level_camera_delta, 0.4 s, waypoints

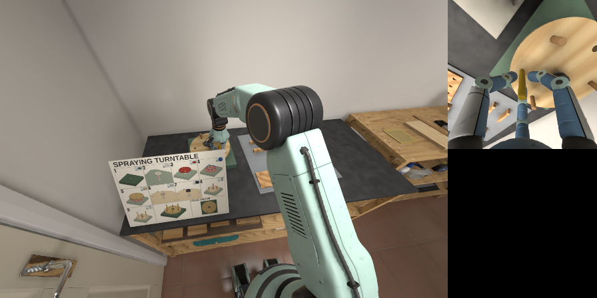R -22 573 511, 0 100 1, -38 -1 93, 22, tips 0 -19 147, 17 10 147, -16 10 146. Base. Camera 692, 0 74 67, 100 0 0

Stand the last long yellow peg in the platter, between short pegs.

R500490500500500500501i501500499m500500500
